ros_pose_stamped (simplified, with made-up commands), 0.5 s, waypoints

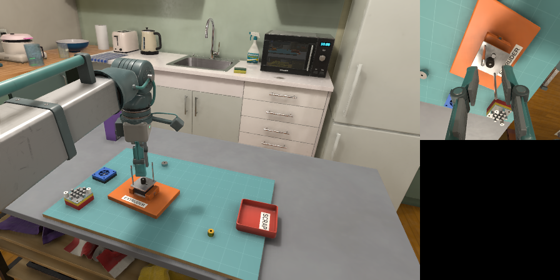R 723 26 903, 0 0 -100, -92 -38 0, 30. Camera 258 -292 1271, 85 26 -47, 31 -95 4
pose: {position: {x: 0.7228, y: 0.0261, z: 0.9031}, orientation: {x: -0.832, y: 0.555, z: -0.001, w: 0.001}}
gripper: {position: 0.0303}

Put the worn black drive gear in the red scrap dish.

pose: {position: {x: 0.7232, y: 0.0267, z: 0.8720}, orientation: {x: -0.832, y: 0.555, z: -0.001, w: 0.001}}
gripper: {position: 0.0289}
